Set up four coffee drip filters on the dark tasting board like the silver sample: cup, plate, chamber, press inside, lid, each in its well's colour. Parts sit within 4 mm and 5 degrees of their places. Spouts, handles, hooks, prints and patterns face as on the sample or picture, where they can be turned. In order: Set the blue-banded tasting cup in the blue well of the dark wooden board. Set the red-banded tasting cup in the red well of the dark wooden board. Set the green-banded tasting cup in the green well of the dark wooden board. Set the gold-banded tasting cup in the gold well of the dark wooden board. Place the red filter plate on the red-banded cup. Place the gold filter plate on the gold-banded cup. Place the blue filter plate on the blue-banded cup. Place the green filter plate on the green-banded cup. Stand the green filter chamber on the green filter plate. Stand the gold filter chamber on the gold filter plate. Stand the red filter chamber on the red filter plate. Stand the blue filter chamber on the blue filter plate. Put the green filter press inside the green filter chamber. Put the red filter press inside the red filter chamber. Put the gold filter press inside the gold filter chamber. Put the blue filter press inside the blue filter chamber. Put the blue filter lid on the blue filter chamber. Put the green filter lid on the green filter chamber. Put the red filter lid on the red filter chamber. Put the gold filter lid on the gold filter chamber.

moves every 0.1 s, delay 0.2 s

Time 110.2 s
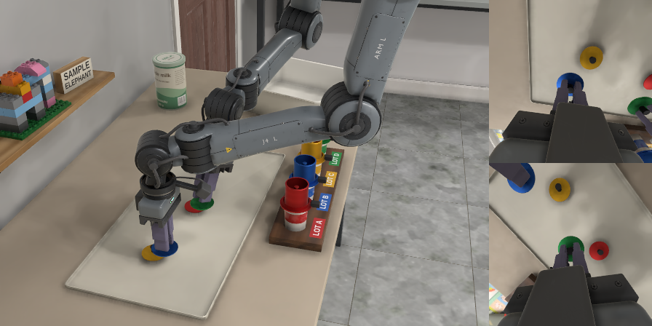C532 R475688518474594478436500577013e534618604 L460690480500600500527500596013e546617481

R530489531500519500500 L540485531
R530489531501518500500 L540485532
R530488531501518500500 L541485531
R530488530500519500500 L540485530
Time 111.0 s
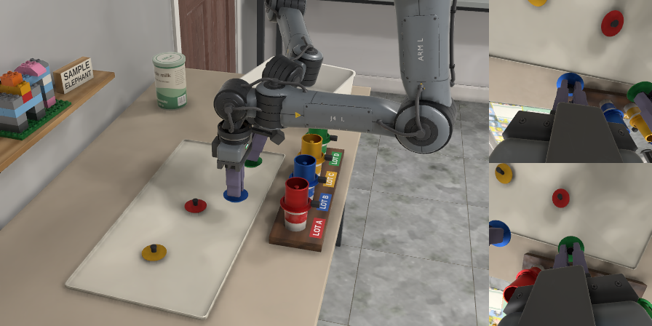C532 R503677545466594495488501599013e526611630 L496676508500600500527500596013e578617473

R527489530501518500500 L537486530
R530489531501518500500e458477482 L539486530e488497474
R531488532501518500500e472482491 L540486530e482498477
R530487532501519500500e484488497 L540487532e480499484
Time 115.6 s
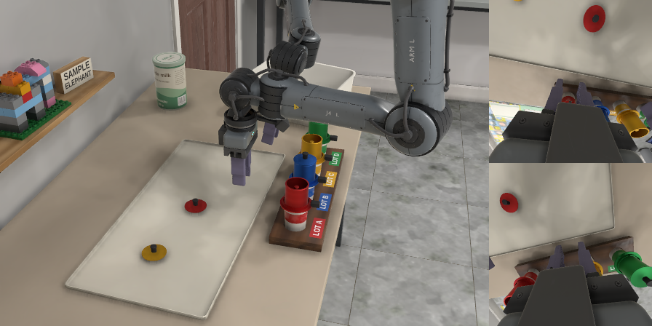C532 R511676561483598506532500595030e536608643 L494677516500600500527500596030e573617473

R456518474499484495500 L453517476
R457518474499484495500 L454517475
R457518474499484495500 L455516475
R457518474500484495500 L455516476
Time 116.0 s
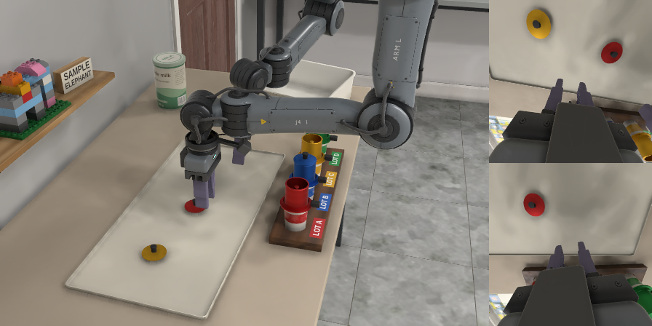C532 R492684550489599502508499600030e550617620 L474685505500600500527500596030e561619481

R462517477500486496500 L460517479
R469516481500488497500 L467517483
R481515488500491497500 L479515489
R491512494500495498500 L490511494
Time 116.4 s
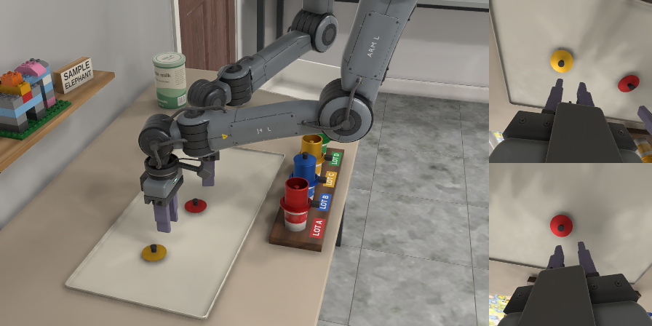C532 R474692538497600500485500599030e541618599 L455692494500600500527500596030e543616484

R498507498 L497507498
R500502500500499500500
R500500500
hold
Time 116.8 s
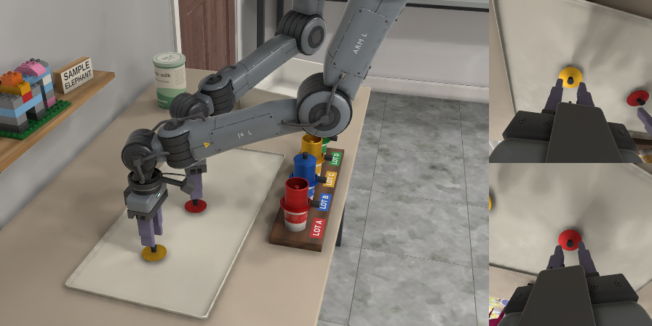C532 R468698535500600500476500597030e534617592 L449697491500600500527500596030e535614484

hold
hold
hold
R499504500 L500504500
R499508499 L500509500
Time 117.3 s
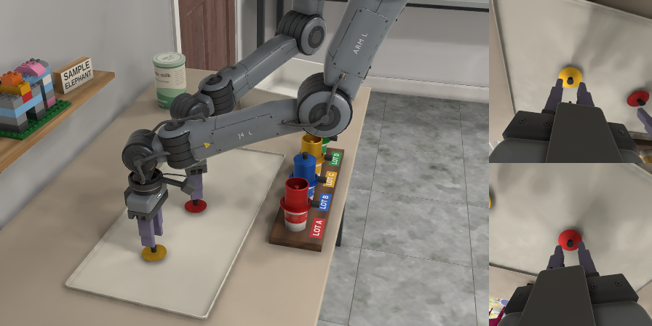C532 R468698535500600500475500597030e534617592 L449697491500600500527500596030e535614484

R500510499 L500511500
R500511500 L501512500
R500510500 L501510500
R500508500500500500478 L500507500500500500478
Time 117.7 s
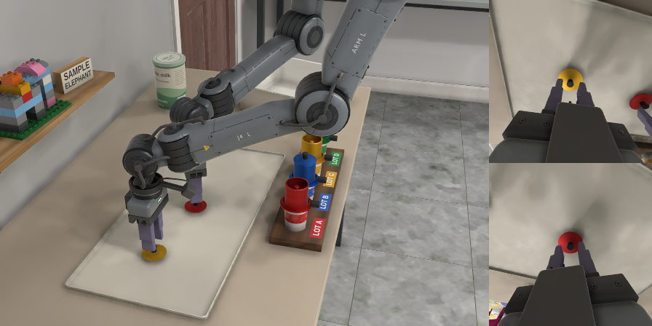C532 R468700534500600500475500597030e533617591 L449701491500600500527500596030e533614484

R500506500 L499505500
R500504500 L500505500
R500502500 L500503500
R500501500
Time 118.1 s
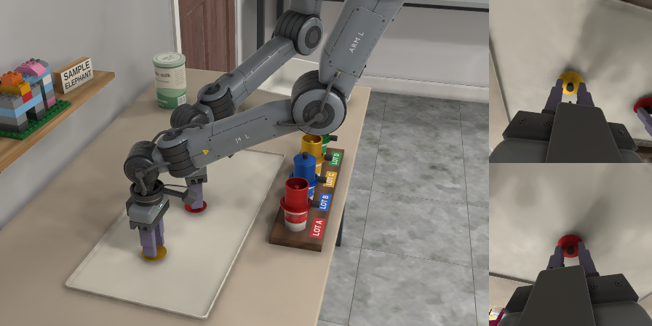C532 R468704534500600500475500597030e532616590 L449704491500600500527500596029e532613484

hold
hold
hold
L501501500500500500504
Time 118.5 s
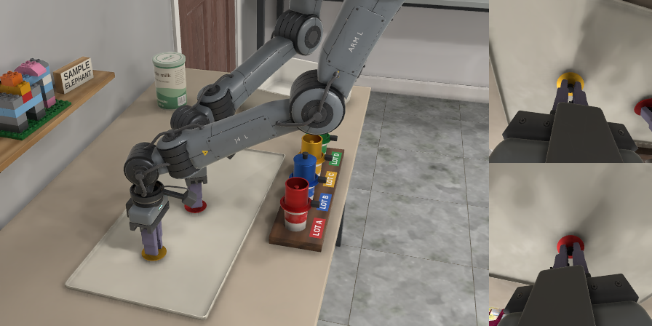C532 R468705534500600500475500597013e531616590 L449705491500600500527500596013e531613484

R500500500500500500504
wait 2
R500492500 L501494500
R502483499 L503486499
R510475497500499500500 L510480494
R518469493500497500500 L520478488
R529468489500495500500 L531483481
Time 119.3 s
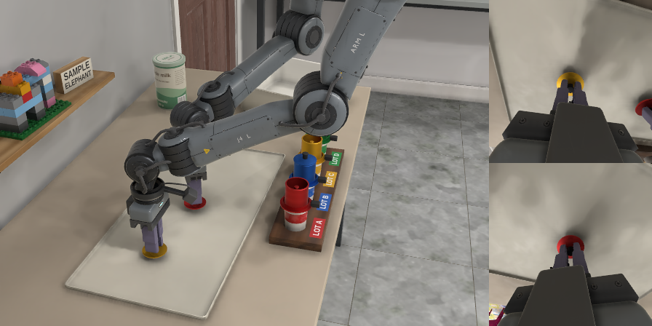C532 R468701534500600500475500597013e533617591 L449702491500600500527500596013e534614484

R537470486500495500500 L537488477
R541473484500495500500 L540492476
R542475484501495499500 L541494476
R542476484500495499500 L541495476
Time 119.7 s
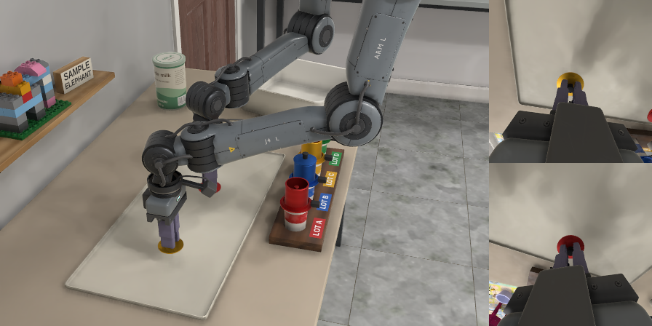C532 R480687530500600500469500595013e540618596 L462694484500600500527500596013e550618481

R542476484500495500500 L540495476
R543477484500495500500 L540495476
R543477483500495499500 L539495477
R543478483500495499500 L534496480
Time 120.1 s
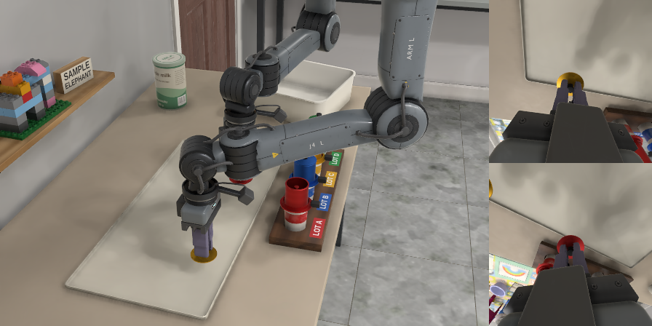C532 R499676523500600500462500592013e544619601 L480691473500600500527500596013e569618481

R543481483500495500500 L528497483
R537490486500495500500 L518498489
R530500488500496499500 L511499494
R518507493500498499500 L504499497
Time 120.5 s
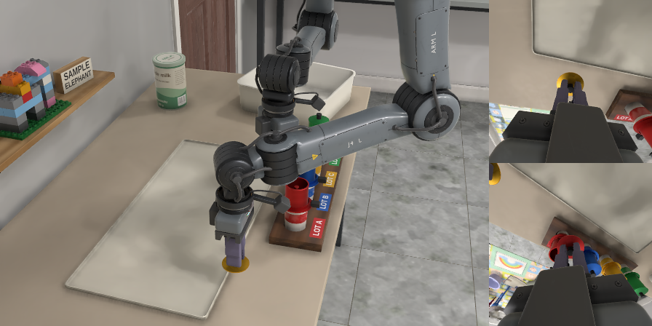C532 R518666516500600500455500589013e544619602 L495689464500600500527500596013e582616485

R508509497500499500500 L501500499
hold
R499502500 L500500500
hold
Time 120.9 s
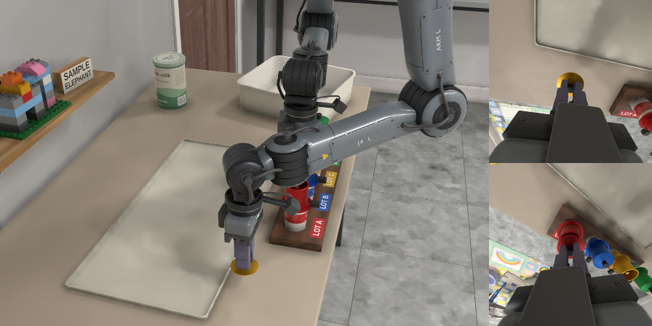C532 R527668512500600500451500587013e544619601 L498689462500600500527500596013e584615486

R500500500
hold
hold
R500503500
R500506500
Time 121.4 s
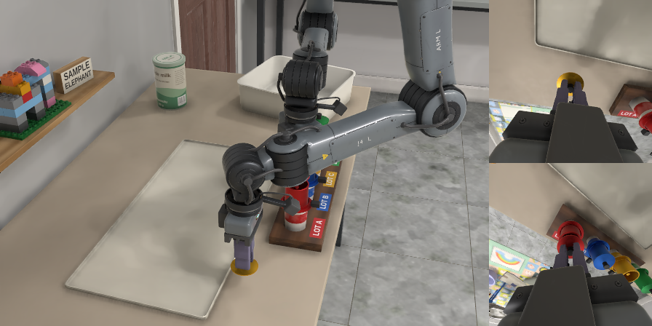C532 R527669512500600500451500587013e544619601 L498689462500600500527500596013e584615486

R500508499
R500508499
R500507500
R500506500
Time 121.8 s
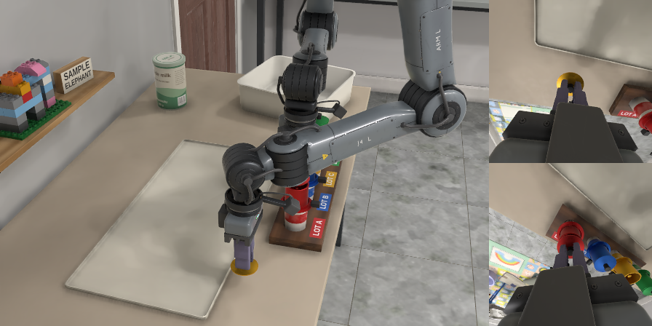C532 R527671512500600500451500587013e545619601 L498689462500600500527500596013e584615486

R500504500
R500503500500500500512
hold
hold
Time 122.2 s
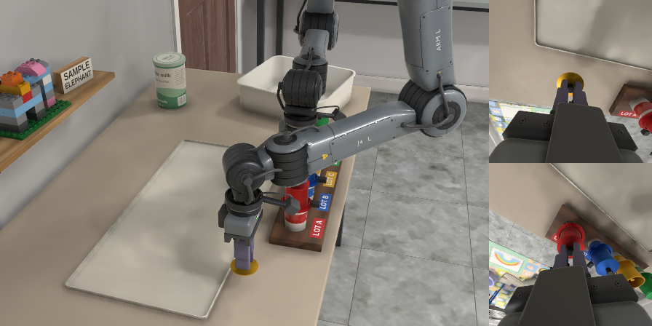C532 R527674512500600500451500587013e545619601 L498689462500600500527500596013e584615486

hold
hold
hold
hold
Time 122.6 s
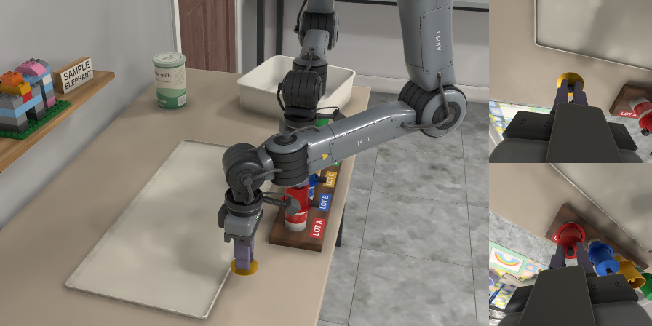C532 R527674512500600500451500587025e545619601 L498689462500600500527500596013e584615486

hold
R500490500 L500492501
R499481501500500500516 L501483503
R494477510 L504475510
R489478522500500500540 L508470519
R485486534500500500537 L512470531
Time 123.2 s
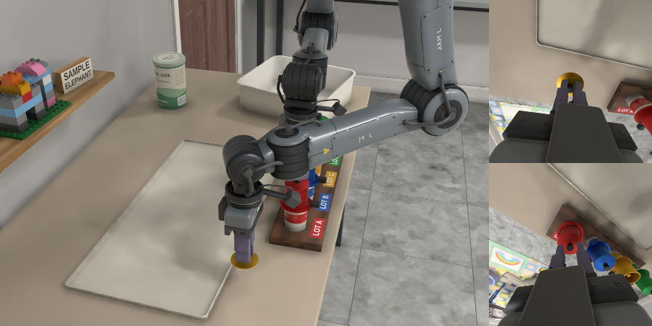C532 R527669513500600500451500587025e544619601 L499684463500600500527500596013e585615487

R480495541500500500540 L516473538
R478500544500500500534 L518479542
R478502544501500500522 L519484545
R478504543 L519487546
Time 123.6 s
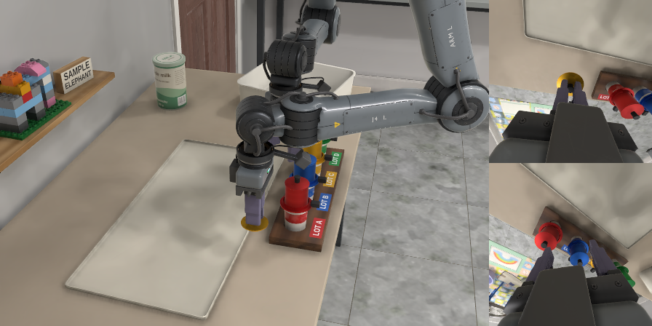C532 R519663528500600499451500587079e547618612 L505671477500600499527501596013e594612484

R478504543500500500500 L520489547
R478503544 L520490547
R478503544 L519490548
R478504543 L519490547
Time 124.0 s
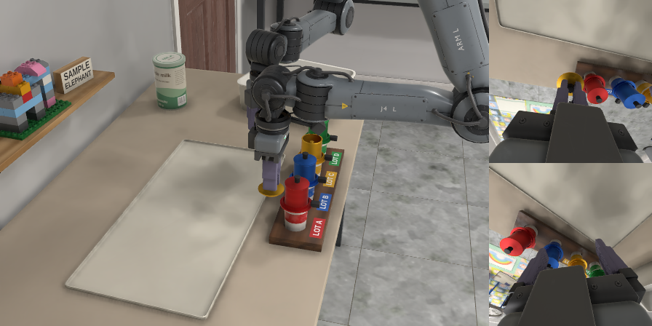C532 R509665548500600499451501587094e556616623 L513665498500600499527501596013e599609469

R477504543 L519489547
R478503543 L519489547
R478503543 L519490547
R477503543 L519490548
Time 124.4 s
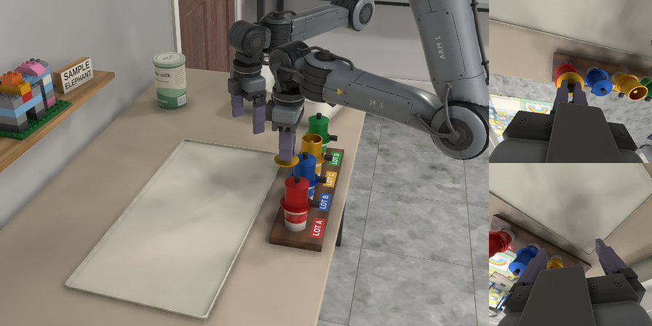C532 R499666567501600500451501587094e569613624 L522661519500600499527501596013e590610457

R477504543 L518490548
R477503543 L518493548
R478503542 L519497548
R481503537 L519505547
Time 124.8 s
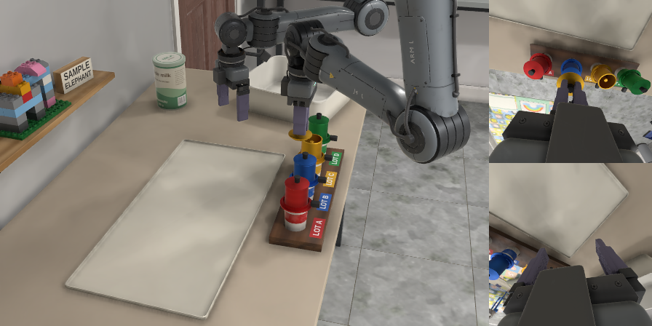C532 R489668587500600500451501587094e576612614 L531656540500600499527501596013e577615461

R483503530 L517513543
R488502520 L513522531
R493500511 L507527519
R497501503 L503523508
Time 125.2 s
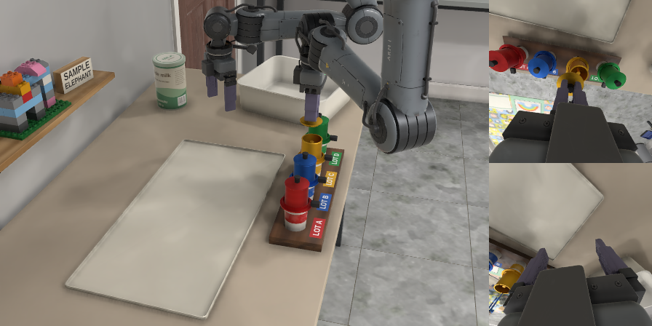C532 R481669603500600500451500587094e572614605 L539660559500600499527501596013e568618473

L501514502
R499500500 L501507500
L500502500
hold
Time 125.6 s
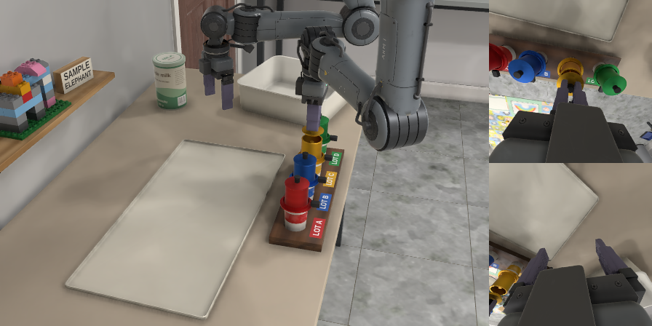C532 R480669604500600500451500587094e571615604 L540668563500600500527500596013e565618476

hold
hold
L500503500
L500506500
L500508500
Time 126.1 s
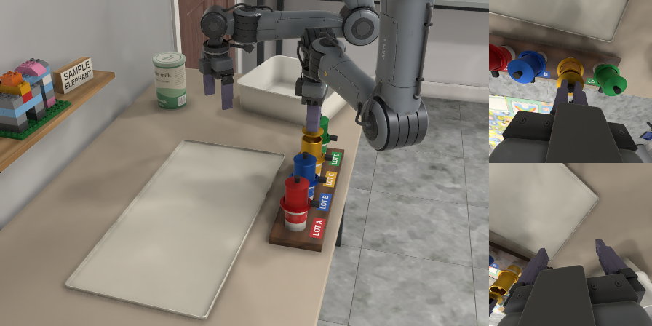C532 R480669604500600500451500587094e571615604 L540669563500600500527500596013e565618476

L499508500
L499507499
L500505499
L500504500
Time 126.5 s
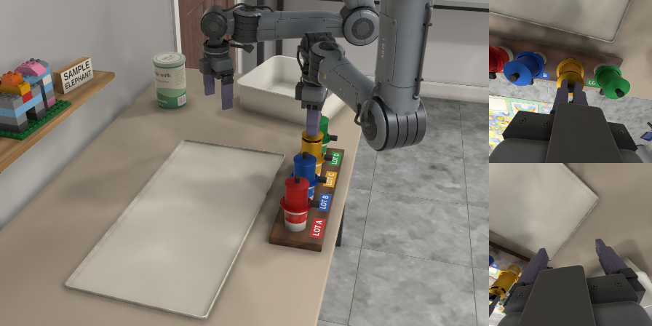C532 R480669604500600500451500587094e571615604 L540672563500600500527500596013e564618476

L500503501501500500512
hold
hold
hold
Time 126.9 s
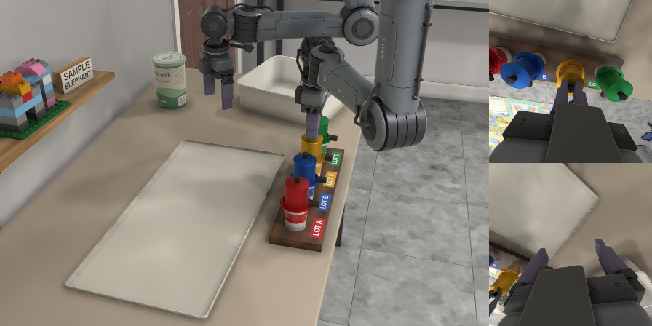C532 R480669604500600500451500587094e571615604 L540674563500600500527500596013e564618475

hold
hold
hold
hold
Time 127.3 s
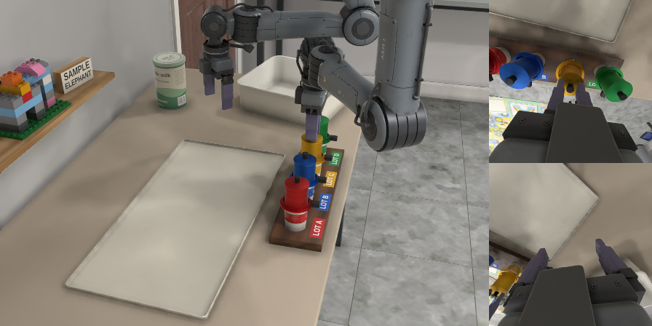C532 R480669604500600500451500587094e571615604 L540674563500600501527499596025e564618475

L500491500
L500481499500500500522
L503477496
L507476491499500500540
L512477485499500500540
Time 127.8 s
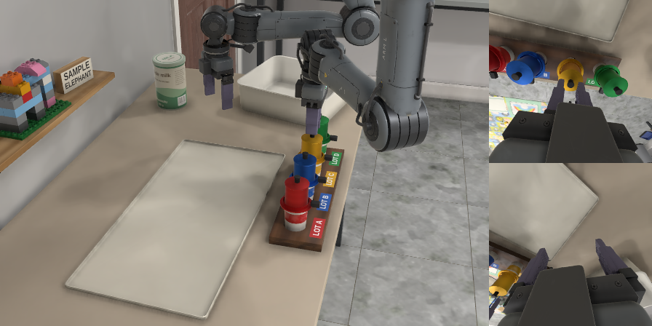C532 R480669604500600500451500587094e571615604 L540668562500600501527499596025e565618475

L515479481500500500540
L515483481500500500540
L512487484500500500531
L508491489
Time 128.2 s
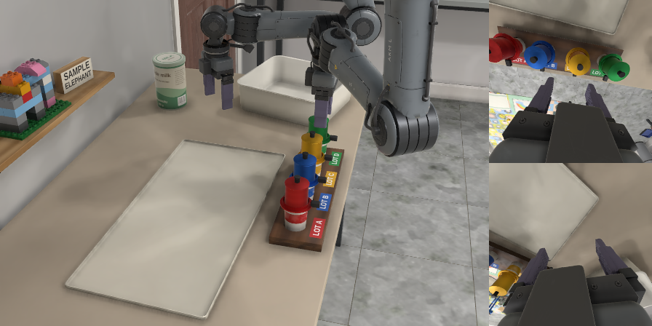C532 R480669604500600500451500587094e571615604 L546658556500600501527500596065e568618470

L505495494
L503498497
hold
L500500500
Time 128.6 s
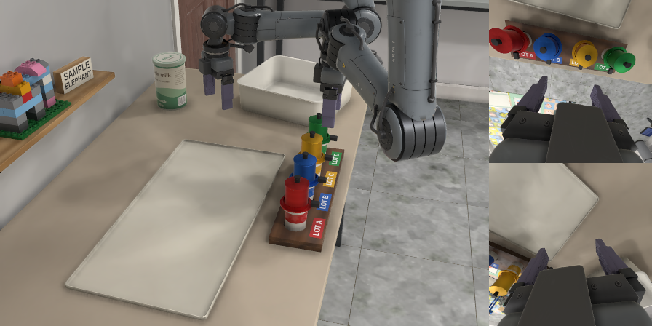C532 R480669604500600500451500587094e571615604 L549655551500600501527499596093e569617464

hold
hold
hold
hold
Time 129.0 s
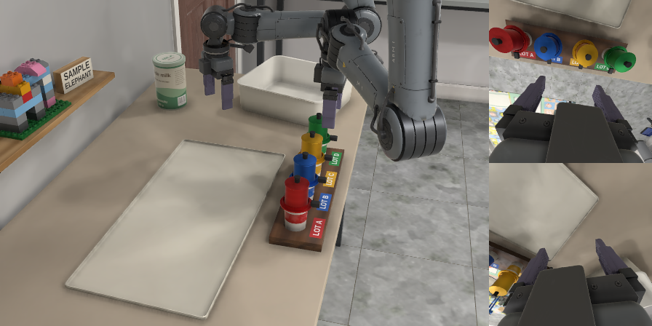C532 R480669604500600500451500587094e571615604 L549655551500600500527500596094e569617464

hold
hold
hold
hold
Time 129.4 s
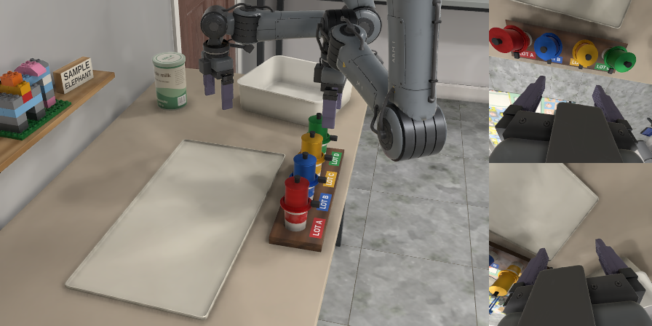C532 R480669604500600500451500587094e571615604 L549655551500600500527500596094e569617464

done
